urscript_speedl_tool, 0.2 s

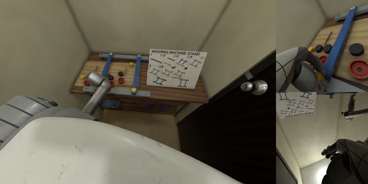R 280 526 -152, 50 -82 28, -60 -9 80, 104, tips 9 -10 133, 25 112 135, 7 113 135, -11 113 131. L -309 637 447, 1 100 1, 70 0 -71, 21, tips 17 -38 131, 24 -66 132, 9 -84 135, -11 -44 63. Base. Camera 718, 0 85 53, 100 0 0

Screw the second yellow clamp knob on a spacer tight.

speedl(in_tool([0.000, 0.000, 0.000, 0.00, 0.01, 0.00]), a=5) # right
rq_move(0) # right
set_thumb([0.000, 0.000, 0.000]) # right
set_index([0.000, 0.000, 0.000]) # right
set_middle([0.000, 0.000, 0.000]) # right
set_ring([0.000, 0.000, 0.000]) # right
speedl(in_tool([0.002, 0.003, 0.000, -0.01, 0.01, -0.26]), a=5) # left
rq_move(214) # left
set_thumb([0.000, 0.000, 0.000]) # left
set_index([0.000, 0.000, 0.000]) # left
set_middle([-0.002, 0.010, -0.003]) # left
set_ring([0.000, 0.000, 0.000]) # left
set_base([0.000, 0.001, 0.01])
